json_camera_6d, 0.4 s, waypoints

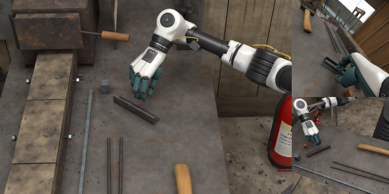R 0 -8 1448, -11 82 56, -61 39 -69, 19, tips 15 30 124, 24 64 125, 7 64 125, -10 41 66, -21 39 59. Camera 1048, -2 -72 -69
{"arm": {"position": [0.000, -0.008, 1.448], "rotation": [0.782, 0.419, -0.461, -0.613, 0.389, -0.687], "gripper": 0.019, "thumb": [0.015, 0.030, 0.124], "index": [0.024, 0.064, 0.125], "middle": [0.007, 0.064, 0.125], "ring": [-0.010, 0.041, 0.066], "little": [-0.021, 0.039, 0.059]}}

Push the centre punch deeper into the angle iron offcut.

{"arm": {"position": [0.002, -0.011, 1.446], "rotation": [0.782, 0.417, -0.463, -0.614, 0.389, -0.687], "gripper": 0.019, "thumb": [0.015, 0.030, 0.124], "index": [0.024, 0.064, 0.125], "middle": [0.006, 0.064, 0.125], "ring": [-0.010, 0.041, 0.065], "little": [-0.021, 0.039, 0.059]}}
